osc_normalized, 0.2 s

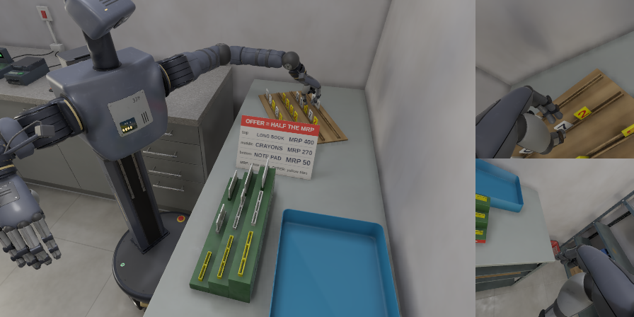R 369 -359 1155, 0 0 -100, 98 -17 0, 96, tips 15 -12 123, 21 106 124, 4 106 125, -13 107 122, -28 104 102. L 349 723 979, 0 1 -100, -63 -78 -1, 16, tips 15 -31 124, 24 -62 126, 6 -63 126, -10 -41 66, -21 -39 60. Base. Camera 884 -344 1641, -51 55 -66, 74 67 -1

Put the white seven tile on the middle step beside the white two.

[0.000, 0.000, 0.000, 0.000, 0.000, 0.000, -1.00, 0.000, 0.000, 0.000, 0.000, 0.000, 0.000, 0.000, 0.000, 0.000, 0.000, 0.000, 0.000, 0.000, 0.000, 0.000, -0.012, 0.161, -0.154, -0.012, -0.005, 0.017, 0.66, 0.000, 0.000, 0.000, 0.000, 0.000, 0.000, 0.000, 0.000, 0.000, 0.000, 0.000, 0.000, 0.000, 0.000, 0.000, 0.000, 0.000, 0.000]
